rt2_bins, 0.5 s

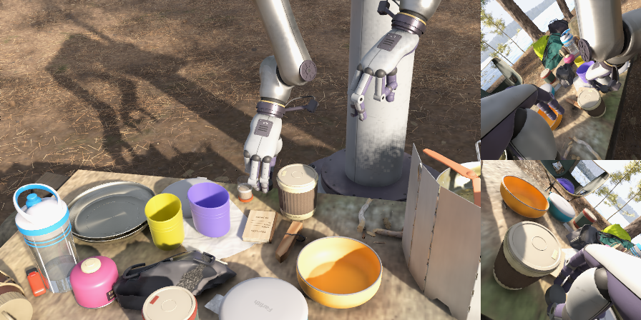R 487 -76 56, 2 -10 -99, 98 22 -1, 27, tips 17 28 137, 24 72 138, 6 71 137, -11 28 72. L 372 127 244, -1 0 -100, -95 30 1, 81, tips 17 -3 137, 27 -100 138, 5 -100 138, -11 -31 88. Camera 1308 470 735, -68 -51 -53, -56 83 -8

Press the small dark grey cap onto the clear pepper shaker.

0 141 95 149 128 128 128 226 128 128 128 128 128 128 128 128 128 128 128 128 128 128 128 128 128 128 60 128 128 128 128 128 128 128 128 128 128 128 128
